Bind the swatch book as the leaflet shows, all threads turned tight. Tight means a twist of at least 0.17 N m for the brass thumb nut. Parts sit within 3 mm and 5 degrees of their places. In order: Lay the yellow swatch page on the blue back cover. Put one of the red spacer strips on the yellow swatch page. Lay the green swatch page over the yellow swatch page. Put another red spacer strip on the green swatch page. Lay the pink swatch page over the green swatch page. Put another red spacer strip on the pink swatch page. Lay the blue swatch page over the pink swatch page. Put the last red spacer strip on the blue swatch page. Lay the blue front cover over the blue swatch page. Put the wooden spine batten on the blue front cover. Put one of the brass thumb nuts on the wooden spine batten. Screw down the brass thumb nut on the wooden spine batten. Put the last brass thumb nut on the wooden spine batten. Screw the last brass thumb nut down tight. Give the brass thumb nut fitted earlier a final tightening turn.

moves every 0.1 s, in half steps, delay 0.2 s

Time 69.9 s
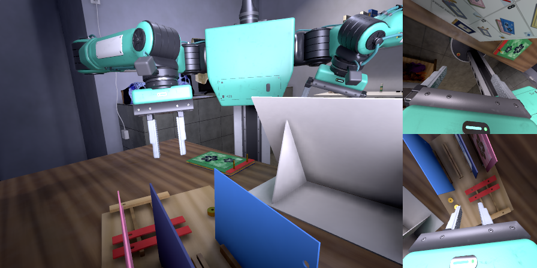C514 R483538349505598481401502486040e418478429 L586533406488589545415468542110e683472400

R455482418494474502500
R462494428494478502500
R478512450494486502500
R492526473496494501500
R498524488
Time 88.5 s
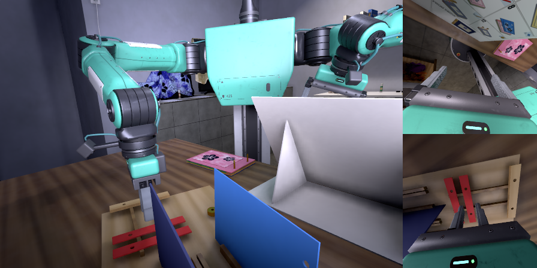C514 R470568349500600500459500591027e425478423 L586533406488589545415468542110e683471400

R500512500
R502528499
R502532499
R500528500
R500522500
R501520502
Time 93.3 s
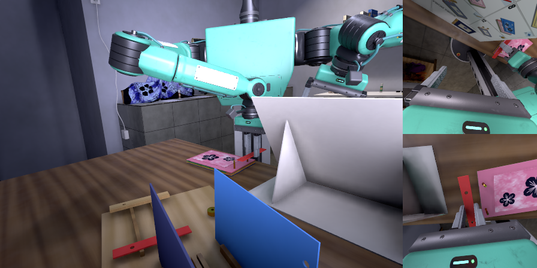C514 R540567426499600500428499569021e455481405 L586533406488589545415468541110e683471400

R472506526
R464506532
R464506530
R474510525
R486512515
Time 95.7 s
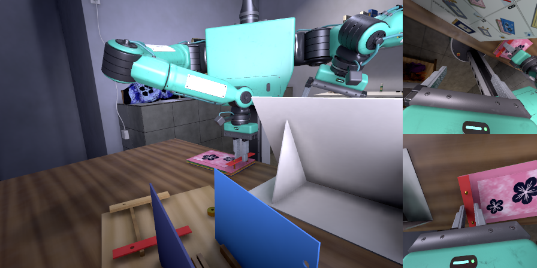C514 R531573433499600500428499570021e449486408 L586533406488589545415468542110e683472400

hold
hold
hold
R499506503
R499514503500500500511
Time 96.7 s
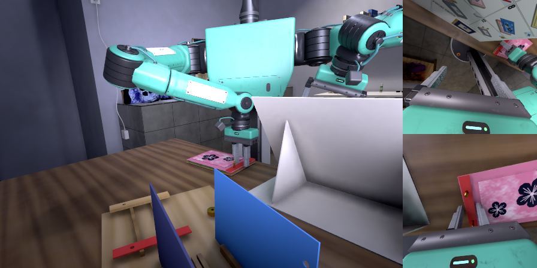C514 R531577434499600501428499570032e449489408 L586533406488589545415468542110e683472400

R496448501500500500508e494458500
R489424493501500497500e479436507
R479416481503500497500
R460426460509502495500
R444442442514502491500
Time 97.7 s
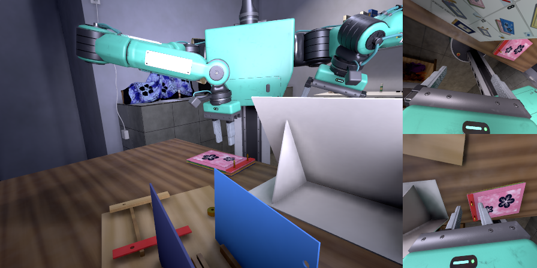C514 R514550413510599514429497570040e422469426 L586532406488589545415468541110e683472400

R454458416499484492500
R460460412496478493500
R467462410492472496500
R477468415489468497500
R488474422485466499500
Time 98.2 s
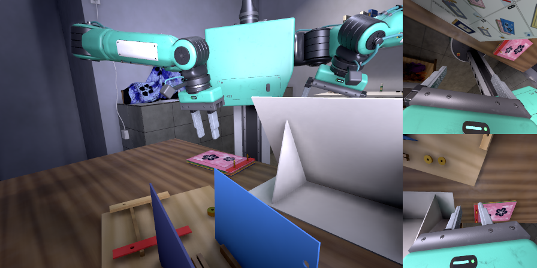C514 R502539390514598515418503557040e418467430 L586533406488589545415468541110e683472400

R495480430482466502500
R498482435482466502500
R503486442482466504500e523492480
R505490448482468504500e525492479
R507490449482468504500e522492483
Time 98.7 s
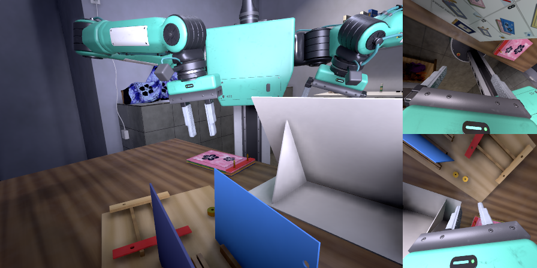C514 R501534372511599506405508531040e422466426 L586533406488589545415468542110e683472400

R507490449482468504500e522496483
R510490451482466504500e522500483
R511490455482466504500
R511492455483468505500
R513492456483468505500
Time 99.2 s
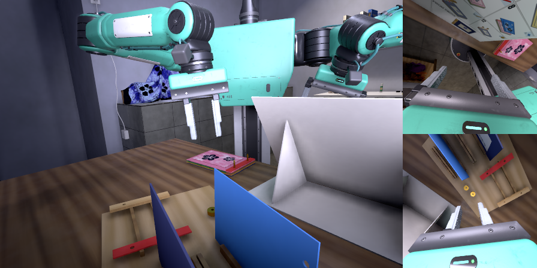C514 R503532357507599492400507496040e429464421 L586533406488589545415468542110e683472400

R514492458483468505500
R514494458481468506500
R512500458483470505500
R513508462487474504500
R508522472490482503500
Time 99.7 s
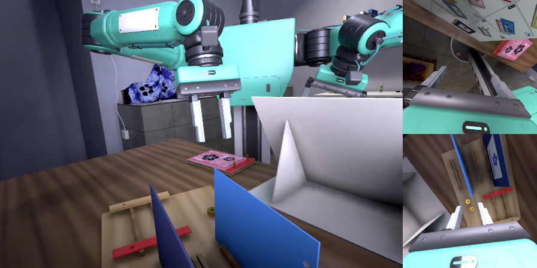C514 R507530346506598480405499469040e433465418 L586533406488589545415468542110e683472400

R505530482
R501524491497498499500
R501514497
R498506501
hold
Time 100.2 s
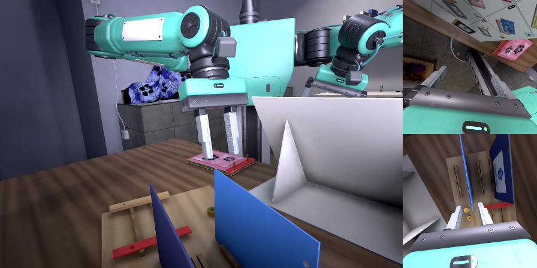C514 R509537339507597475409496459040e437469415 L586533406488589545415468541110e683472400

hold
hold
R499514496
R498530492499500498500
R497540490501500497500
R497542490501500497500
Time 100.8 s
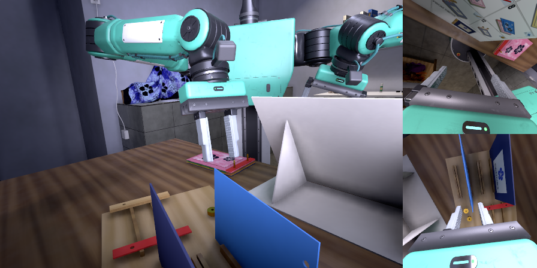C514 R509539338507596475409496459040e437471414 L586533406488589545415468542110e683472400

R498542488501500497500
R499542490501498496500
R499536490
R498528492499500498500
R499514496
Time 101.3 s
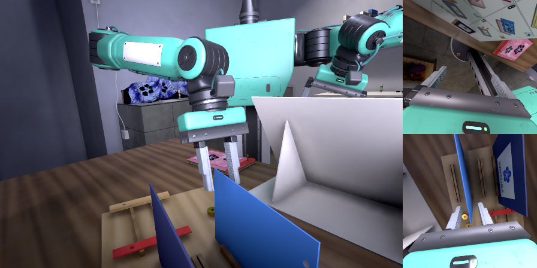C514 R508551335510597476409499458040e439479413 L587533406488589545415468542110e683472400

hold
hold
R499498503500500500460
hold
R499498503
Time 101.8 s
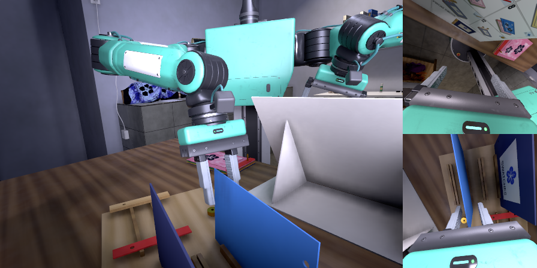C514 R508554334510597476409499458040e440480413 L586533406488589545415468542110e683472400

hold
R499496503
R499486503
R499474503
R497470503
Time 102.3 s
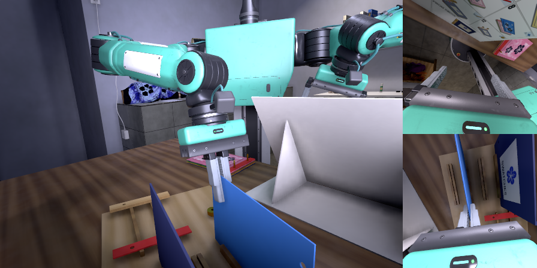C514 R508554334510597476409500458004e440480413 L586533406488589545415468541110e683472400

R497474503
R499484503
hold
hold
R499498503
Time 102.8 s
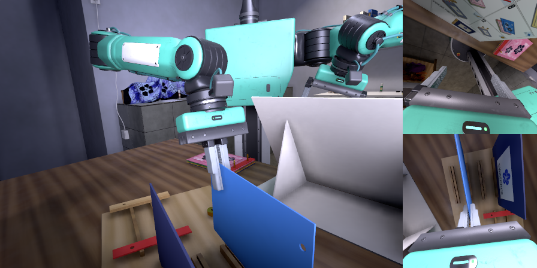C514 R508548334510597476409499458004e439477413 L586533406488589545415468542110e683472400

R496496508
R488486527
R476476550e462478525
R465474574
R456478592
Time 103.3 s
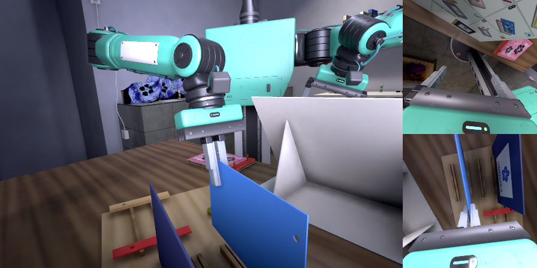C514 R506546339510597476409499458004e435475416 L587533406488588545415468541110e683472400

R454484599
R454486599
R454486601500500500500
R452486601e440490569
R452486601e440490576
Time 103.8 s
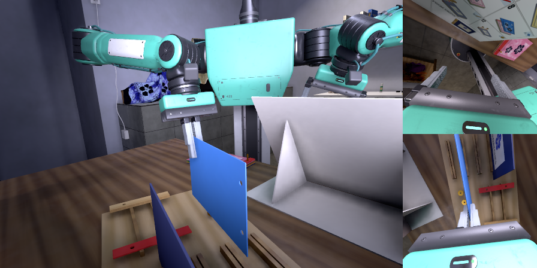C514 R496542361511596476409500458004e419471428 L586533406488588545415468541110e683472400

R456486600504500499500e446492576
R472484597510500493500e453496571
R487482592518500484500
R506484578524502478500
R518486564528502474500
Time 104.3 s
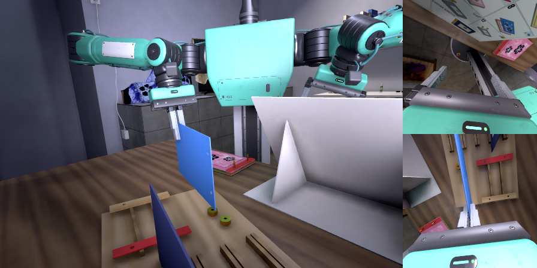C514 R486538390516597482409508459004e402469452 L586532406488588545415468541110e683472400

R522488556529500474500
R522486556528500474500
R520488557527500473500
R521490558527500473500e489514525
R518494557527502473500
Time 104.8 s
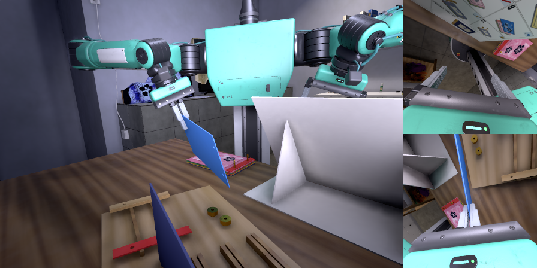C514 R491535404536593503413535465004e399472458 L586533406488589545415468541110e683472400

R516496558525500473500
R513500561524500471500
R511502562524500471500
R509506562524500471500
R507508561524498471500
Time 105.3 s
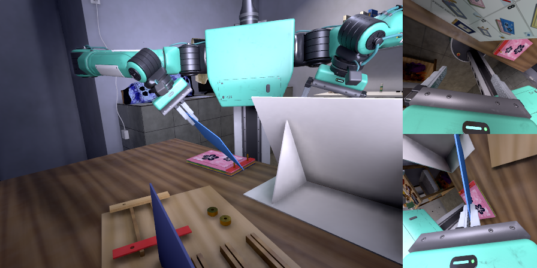C514 R495534421561575526428566479004e394480469 L586532406488589545415468541110e683472400

R504512564524498469500
R502514565524498469500
R500518567523496472500e493524538
R498522568523496472500e496520533
R496524566522496470500
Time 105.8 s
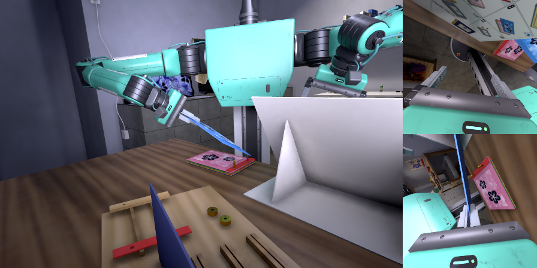C514 R496538438577549541449586495004e392488480 L586532406488589545415468541110e683472400

R495524564522496470500
R493526565523496472500
R493528563523496472500
R492534555517496476500
R494538540514496483500
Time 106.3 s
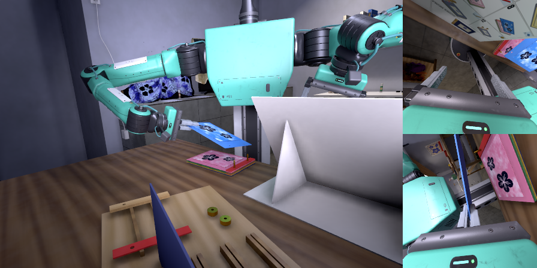C514 R495545455585517550474596513004e391495488 L586532406488589545415468542110e683472400

R497538524508498491500
R501534510503498495500
R501524504
R501512504500500500500
R501504502
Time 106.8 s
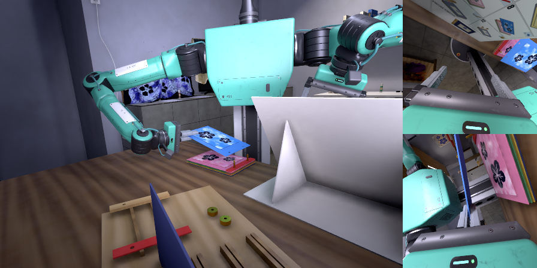C514 R494554461585505552483597519004e393501487 L586533406488589545415468541110e683472400

hold
R501500502
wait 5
R503500501
hold
hold
hold
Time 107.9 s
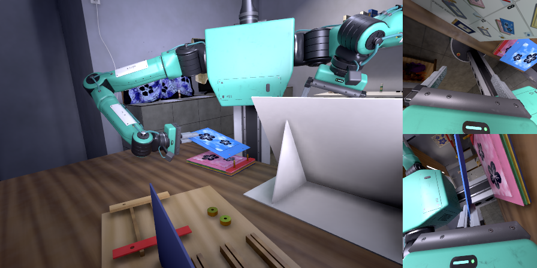C514 R494555461585506552482597519004e393501487 L586532406488589545415468542110e683472400

R510502491
R517506480500502500500
R519510479501502502500
R515512487
R507512496
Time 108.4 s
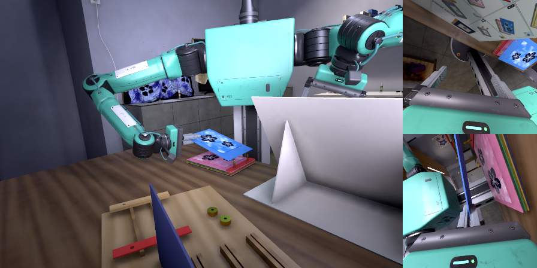C514 R496556458585506552482597519004e393502485 L586532406488589545415468541110e683472400

R502510499
R500510500
R501508502
R501504502e501498491
R501502502
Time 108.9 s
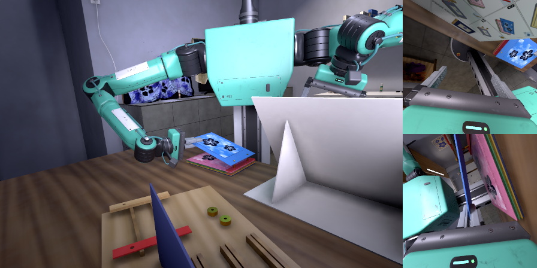C514 R497560457586506551481596519004e395505482 L586532406488589545415468542110e683472400

hold
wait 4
R501500502
R503502501
R503506501
R501510502
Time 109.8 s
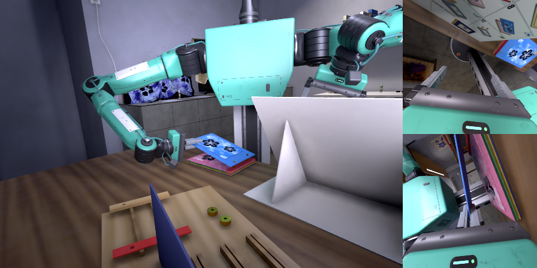C514 R497560457586506551481596519004e395505481 L586532406488589545415468542110e683472400

R500506500503500503500
R502500499504500505540
R502498499503500503540
R503498501503500501540
R501500502500500500538
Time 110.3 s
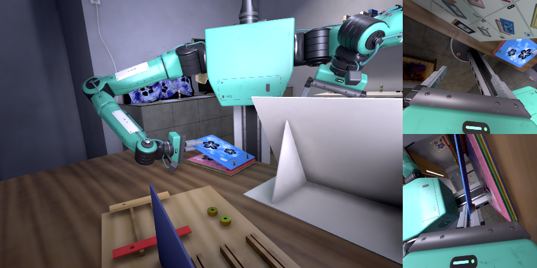C514 R498562456585507552479596521025e395505480 L586532406488589545415468542110e683472400

hold
hold
R499498503
R482498510
R464498518
